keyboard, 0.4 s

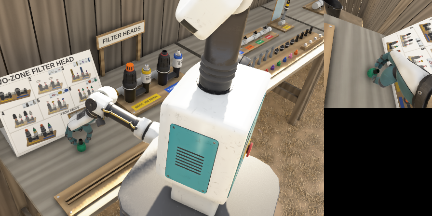R -257 938 886, 1 100 0, -99 1 -15, 30, tips 15 25 124, 24 69 125, 6 70 126, -10 41 66, -21 39 59. Base. Camera 987, 4 65 76, 100 -6 0

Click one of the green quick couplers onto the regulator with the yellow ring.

> f2 x6 thumb 0 6 1 index 0 -4 0 middle 0 -7 0
